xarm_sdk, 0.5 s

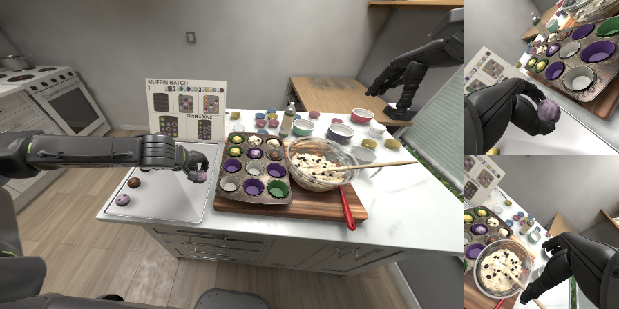R 477 -277 1292, 0 0 -100, 100 0 0, 81, tips 13 -10 103, 18 89 104, 3 90 105, -11 90 102, -24 88 86. L 444 151 1030, 0 1 -100, -94 33 1, 37, tips 13 -12 104, 20 -63 105, 6 -62 105, -8 -35 49, -18 -35 44. Base. Camera 135 9 1439, 71 8 -70, 11 -99 0
right.set_servo_cartesian([476.8, -276.9, 1292.1, -179.9, 0.1, 90.0])
right.set_gripper_position(850)
right.move_thumb(12.6, -10.4, 103.3)
right.move_index(17.7, 89.0, 104.3)
right.move_middle(3.3, 89.6, 105.3)
right.move_ring(-10.5, 89.9, 102.2)
right.move_little(-23.7, 87.8, 85.8)
left.set_servo_cartesian([444.0, 150.6, 1030.4, 179.6, 0.4, -109.1])
left.set_gripper_position(392)
left.move_thumb(12.5, -12.4, 104.4)
left.move_index(19.7, -62.7, 105.4)
left.move_middle(5.6, -61.7, 105.2)
left.move_ring(-8.3, -35.2, 48.6)
left.move_little(-18.3, -34.8, 43.8)
base.move(0.0, 0.0, 0.0)

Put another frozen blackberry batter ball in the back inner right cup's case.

right.set_servo_cartesian([476.8, -277.6, 1291.9, -179.8, 0.0, 90.0])
left.set_servo_cartesian([487.9, 15.1, 1029.6, 179.8, 0.1, -103.4])
left.set_gripper_position(236)
left.move_thumb(13.4, -20.9, 103.5)
left.move_index(19.4, -60.0, 105.0)
left.move_middle(5.5, -57.3, 104.2)
left.move_ring(-8.4, -34.9, 48.7)
left.move_little(-17.9, -34.4, 44.3)
base.move(0.1, -0.1, 0.0)
